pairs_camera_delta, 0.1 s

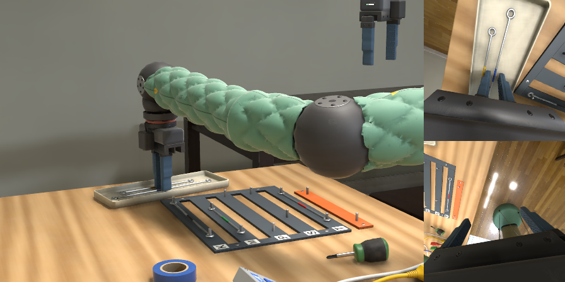R 344 -173 1412, 2 98 21, 58 -18 79, 110. L -101 87 1426, 2 98 21, 54 17 -83, 18. Camera 1262, -2 -98 -21

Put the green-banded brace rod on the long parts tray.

R: position x=+0 y=+0 z=+0 rotation rx=+0.0 ry=+0.0 rz=+0.1 | L: position x=+6 y=-19 z=-15 rotation rx=+0.0 ry=-4.0 rz=-0.4
